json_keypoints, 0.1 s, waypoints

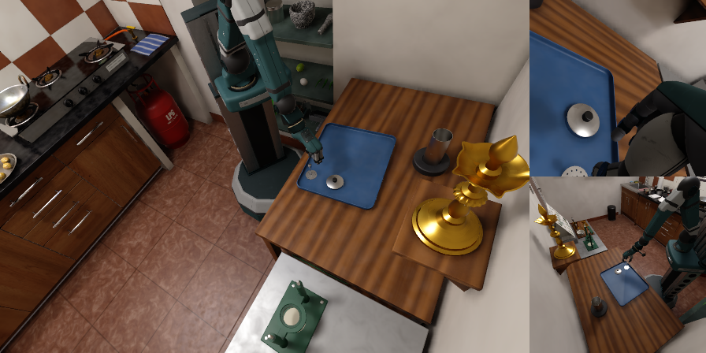R 491 99 114, 0 0 -100, 98 19 0, 17, tips 15 24 124, 15 69 125, 6 44 74. Base. Camera 1083 -164 963, -58 6 -81, 38 90 -20
{"arm": {"points": [490.8, 98.3, 233.8, 473.0, 95.4, 113.8, 509.5, 102.3, 113.9], "thumb": [15.2, 24.3, 124.1], "index": [15.0, 69.4, 125.1], "middle": [6.4, 43.5, 74.0]}, "base": [0.0, 0.0, 0.000]}

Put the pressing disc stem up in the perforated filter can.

{"arm": {"points": [485.2, 81.5, 227.7, 467.3, 78.9, 107.7, 504.1, 84.9, 107.8], "thumb": [15.3, 24.3, 124.2], "index": [14.8, 69.6, 125.0], "middle": [6.3, 43.5, 74.1]}}
